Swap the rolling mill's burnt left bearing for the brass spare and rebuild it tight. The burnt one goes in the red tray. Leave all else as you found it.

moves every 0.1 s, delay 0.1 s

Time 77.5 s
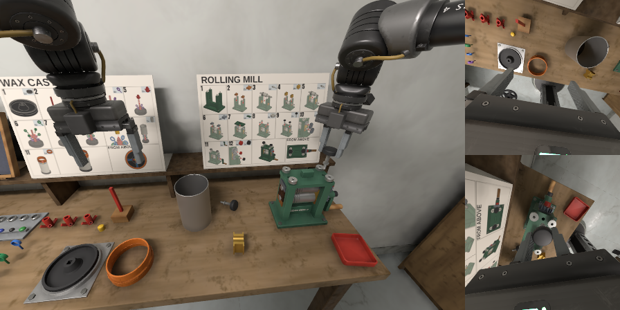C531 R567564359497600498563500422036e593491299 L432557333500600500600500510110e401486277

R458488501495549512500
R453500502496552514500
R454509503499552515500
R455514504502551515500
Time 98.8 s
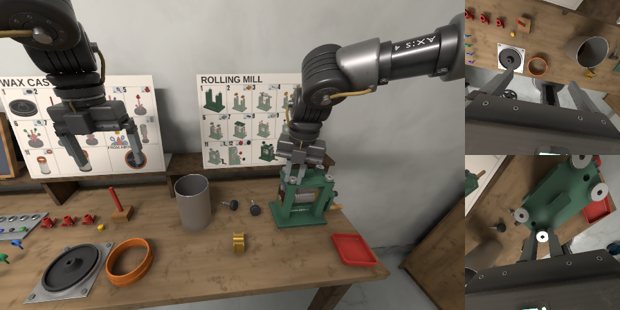C531 R542583350500600500593500462021e587496307 L432557333500600500600500510110e400486277

hold
R500499500500501500513
hold
hold
hold
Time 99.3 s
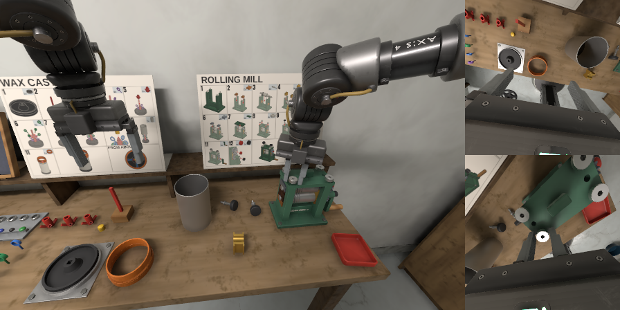C531 R542583350500600500593500462034e587496307 L432557333500600500600500510110e401486277

R500500499500504500500
R500501500500525500500
R500501500500548500500
R501500500500563500500e504507505
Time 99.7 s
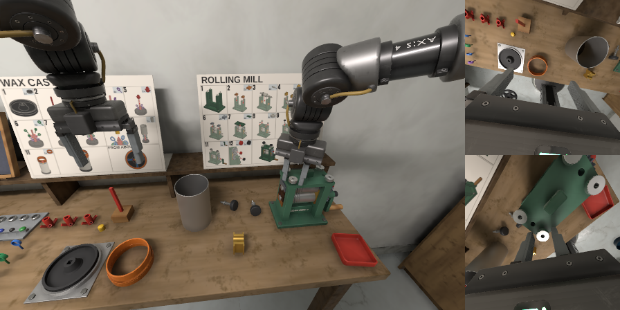C531 R542583350500600500583500444034e588497307 L432557333500600500600500510110e401486277

R500499500500566500500
R500500499500566500500
R500500499500567500500
R500500500500567500500e504507505
